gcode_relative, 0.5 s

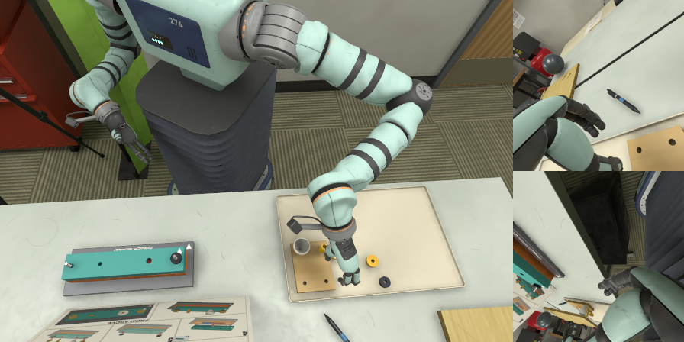R 307 -18 133, 43 87 24, -21 36 -91, 81, tips 13 -10 103, 18 89 104, 3 90 105. L 325 539 109, 0 1 -100, -50 -87 -1, 38, tips 13 -14 105, 18 -65 105, 4 -65 106. Base. Camera 550 440 792, -45 -21 -87, -47 88 3

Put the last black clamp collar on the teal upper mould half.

T2 G91 G1 X-27.9 Y64.4 Z-9.5 A-0.6 B-0.4 C31.4 S38.2
